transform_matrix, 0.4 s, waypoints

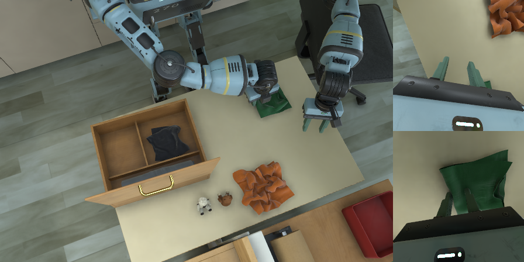R 466 179 814, 1 7 -100, -2 100 7, 30. L 657 279 912, 27 -12 -96, -43 -90 -1, 45. Base. Camera 902 -242 2017, -31 13 -94, 35 94 1
right matrix: -1.000 -0.023 0.009 0.466 -0.023 0.998 0.066 0.179 -0.010 0.065 -0.998 0.814; gripper: 0.030
left matrix: 0.860 -0.432 0.271 0.657 -0.416 -0.902 -0.117 0.279 0.295 -0.012 -0.955 0.912; gripper: 0.045
base: 0.000 0.000 0.000

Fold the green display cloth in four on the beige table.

right matrix: -1.000 -0.022 0.009 0.466 -0.021 0.998 0.067 0.181 -0.011 0.067 -0.998 0.814; gripper: 0.024
left matrix: 0.860 -0.432 0.271 0.657 -0.416 -0.902 -0.118 0.279 0.296 -0.012 -0.955 0.912
